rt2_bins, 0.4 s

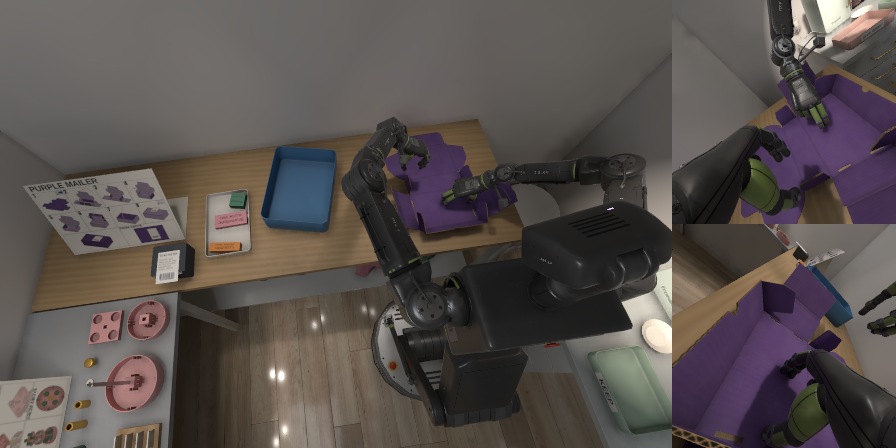R 470 -111 17, 6 1 -100, 13 99 1, 75, tips 15 0 124, 24 90 125, 6 92 125, -10 41 65, -21 40 58. L 570 67 155, -4 -1 -100, -7 100 0, 44, tips 15 -17 125, 23 -76 126, 6 -77 126, -10 -40 66, -22 -39 59. Base. Camera -62 403 1130, 41 -3 -91, -14 -99 -3

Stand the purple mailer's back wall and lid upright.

0 128 128 128 128 128 128 59 128 128 128 128 128 128 128 128 128 128 128 128 128 128 128 133 128 97 130 129 127 150 128 125 128 128 130 128 128 130 127 128 128 128 128 128 127 128 128 128
